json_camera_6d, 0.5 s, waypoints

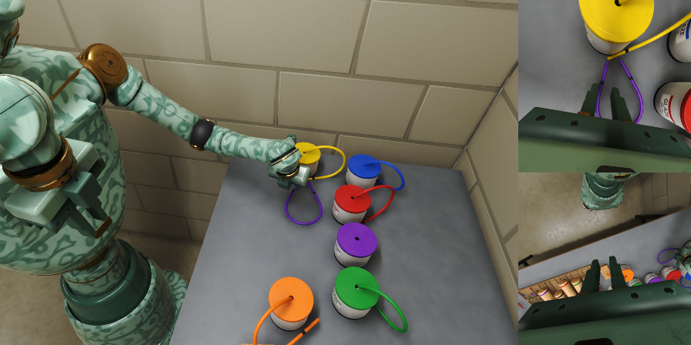R -247 73 490, 3 62 78, 27 -76 59, 18. L 102 36 999, 21 38 90, 90 29 -33, 23. Camera 805, 0 -69 -73
{"right": {"position": [-0.247, 0.073, 0.490], "rotation": [-0.962, -0.196, 0.188, 0.270, -0.760, 0.591], "gripper": 0.018}, "left": {"position": [0.102, 0.036, 0.999], "rotation": [0.393, -0.875, 0.283, 0.896, 0.295, -0.333], "gripper": 0.023}}

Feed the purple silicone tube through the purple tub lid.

{"right": {"position": [-0.247, 0.073, 0.490], "rotation": [-0.962, -0.196, 0.188, 0.271, -0.760, 0.591], "gripper": 0.018}, "left": {"position": [0.099, 0.063, 1.029], "rotation": [0.424, -0.868, 0.258, 0.884, 0.336, -0.325], "gripper": 0.023}}
